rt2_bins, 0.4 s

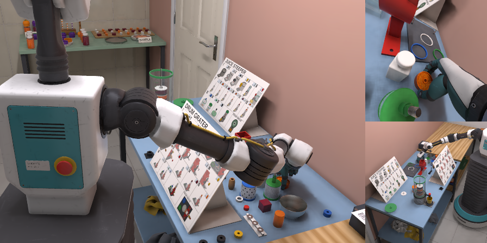R 374 -691 16, 1 0 -100, 99 -16 1, 51, tips 15 14 124, 24 80 125, 6 80 125, -10 40 62, -20 39 56. Base. Camera -739 -263 822, 89 -3 -45, -2 -100 4

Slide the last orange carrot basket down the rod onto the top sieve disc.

0 130 127 155 127 129 131 161 128 128 128 128 128 128 128 128 128 128 128 126 128 128 127 128 128 128
